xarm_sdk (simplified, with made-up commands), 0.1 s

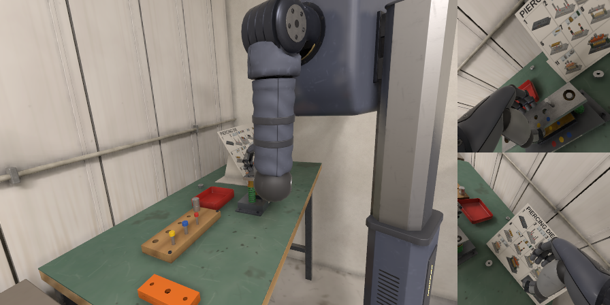R 501 -251 1113, 0 -1 -100, 77 64 0, 39, tips 15 20 124, 21 74 125, 4 74 126, -12 75 122, -28 76 109. L 353 4 951, 0 0 -100, -92 -38 0, 42, tips 15 -18 124, 21 -75 126, 4 -75 126, -13 -75 121, -27 -88 110. Base. Camera -240 598 1206, 78 -59 -21, -62 -78 -8
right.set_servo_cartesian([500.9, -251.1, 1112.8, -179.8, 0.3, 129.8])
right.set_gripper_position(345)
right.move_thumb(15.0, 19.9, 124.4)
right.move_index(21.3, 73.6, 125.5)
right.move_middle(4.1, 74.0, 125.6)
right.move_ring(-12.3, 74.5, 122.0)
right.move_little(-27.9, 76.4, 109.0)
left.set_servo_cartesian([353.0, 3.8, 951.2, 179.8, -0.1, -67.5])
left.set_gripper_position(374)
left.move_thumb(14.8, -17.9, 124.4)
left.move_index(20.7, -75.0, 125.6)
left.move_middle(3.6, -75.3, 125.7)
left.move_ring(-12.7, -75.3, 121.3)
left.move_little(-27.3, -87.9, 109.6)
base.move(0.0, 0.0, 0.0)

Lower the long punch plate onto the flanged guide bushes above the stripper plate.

right.set_servo_cartesian([500.4, -251.0, 1113.0, -179.8, 0.4, 129.8])
right.move_thumb(14.9, 20.0, 124.4)
right.move_index(21.3, 73.6, 125.4)
right.move_middle(4.1, 74.1, 125.6)
right.move_ring(-12.2, 74.2, 121.9)
right.move_little(-27.9, 76.5, 109.0)
left.set_servo_cartesian([352.2, 4.0, 948.1, 179.8, -0.1, -67.4])
left.set_gripper_position(243)
left.move_thumb(15.5, -47.9, 116.4)
left.move_index(20.8, -58.3, 122.2)
left.move_middle(4.0, -65.9, 123.2)
left.move_ring(-12.4, -71.6, 120.7)
left.move_little(-27.4, -89.1, 109.6)
base.move(-0.2, 0.0, 0.0)
